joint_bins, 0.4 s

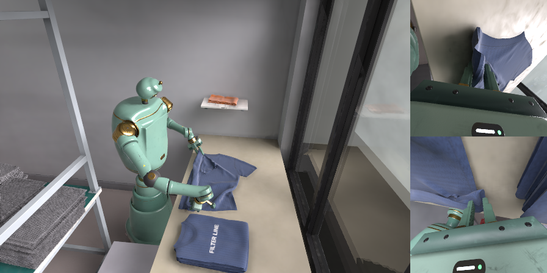R joints 58 28 -56 52 126 -130 -132, 469 -252 837, -48 26 -84, 18 -91 -38, 20. L joints -32 38 1 133 35 -68 -33, 314 320 830, 56 -3 -83, 82 17 54, 22. Torso joints 363. Base. Camera 896 -1243 1877, -29 83 -47, 94 33 1

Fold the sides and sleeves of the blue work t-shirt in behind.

134 128 127 124 134 122 130 53 144 148 134 139 186 73 155 59 128 128 128 128
